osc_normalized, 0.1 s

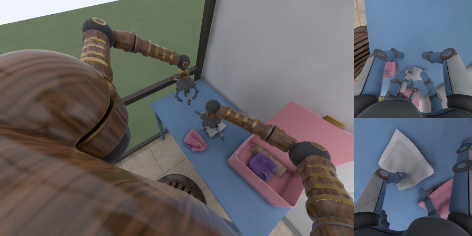R 593 104 857, 18 -6 -98, -93 30 -19, 50, tips 0 -35 179, 140 0 163, 0 35 179, -146 0 158. L 644 337 959, -4 -20 -98, 70 69 -17, 70, tips 0 45 179, 44 0 179, 0 -44 179, -44 0 179. Base. Head 35 58. Camera 94 43 1686, 43 30 -85, 57 -82 0

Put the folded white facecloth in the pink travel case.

[-0.003, 0.002, -0.049, 0.000, 0.000, 0.000, 0.49, 0.000, 0.000, 0.000, 0.000, 0.000, 0.000, 0.000, 0.000, 0.000, 0.000, 0.000, 0.000, 0.000, 0.000, 0.000, 0.000, 0.000, 0.000, 0.28, 0.000, 0.000, 0.000, 0.000, 0.000, 0.000, 0.000, 0.000, 0.000, 0.000, 0.000, 0.000, 0.000, 0.000, 0.000, 0.000, 0.000]
